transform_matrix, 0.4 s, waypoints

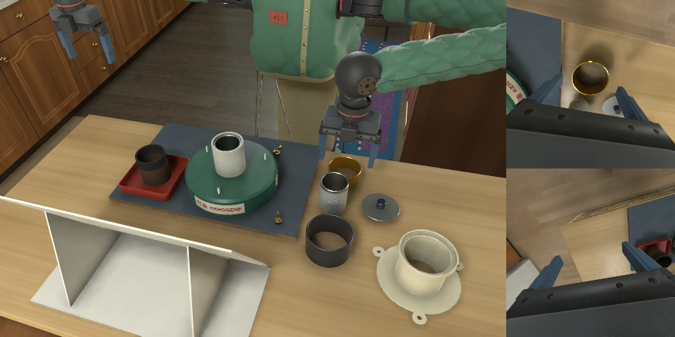R 652 -386 225, 0 0 -100, 0 100 0, 110. L 683 277 65, 1 0 -100, 0 100 0, 98. Camera 1367 335 663, -67 -29 -68, -34 94 -6
right matrix: -1.000 0.000 -0.002 0.652 0.000 1.000 0.001 -0.386 0.002 0.001 -1.000 0.225; gripper: 0.110
left matrix: -1.000 -0.002 0.007 0.683 -0.002 1.000 -0.002 0.277 -0.007 -0.002 -1.000 0.065; gripper: 0.098

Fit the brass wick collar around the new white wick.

right matrix: -1.000 0.000 -0.001 0.653 0.000 1.000 0.000 -0.386 0.001 0.000 -1.000 0.224
left matrix: -1.000 -0.001 0.006 0.684 -0.001 1.000 -0.002 0.277 -0.006 -0.002 -1.000 0.027
